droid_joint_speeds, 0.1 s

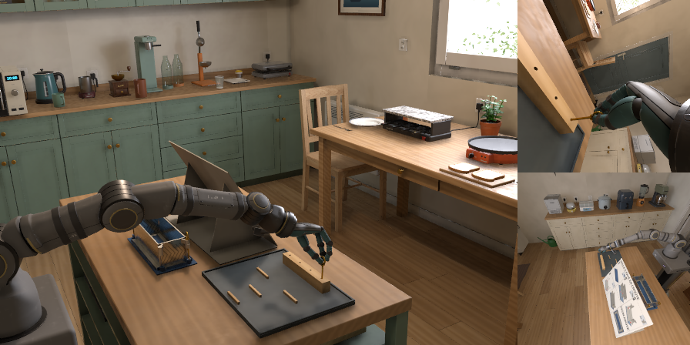R joints 16 68 21 43 -70 24 30, 760 -142 95, 24 -42 -88, 97 2 26, 1, tips 13 31 105, 18 44 106, 4 45 106. Torso joints 577. Base. Camera 66 -1125 716, 45 84 -31, 87 -48 -4

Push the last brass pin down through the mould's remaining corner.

[0.00, 0.00, 0.00, 0.00, 0.00, 0.00, 0.00, 1.00, 0.000, 0.000, 0.000, 0.000, 0.000, 0.000, -0.001, -0.019, -0.011, 0.000, 0.000, 0.000, 0.00]
